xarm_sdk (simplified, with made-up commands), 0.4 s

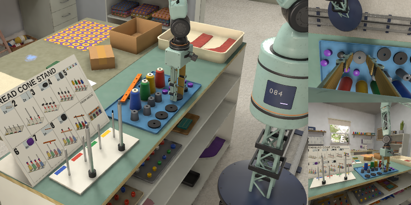R 250 -441 30, 0 0 -100, 100 -4 0, 57. Base. Camera 1592 202 931, -73 -42 -54, -50 87 1
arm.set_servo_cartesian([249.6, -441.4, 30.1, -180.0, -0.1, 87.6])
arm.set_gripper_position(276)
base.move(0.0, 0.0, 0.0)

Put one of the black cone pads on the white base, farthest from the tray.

arm.set_servo_cartesian([255.7, -442.6, 61.2, -180.0, -0.1, 89.3])
arm.set_gripper_position(248)
base.move(0.2, 0.0, 0.0)
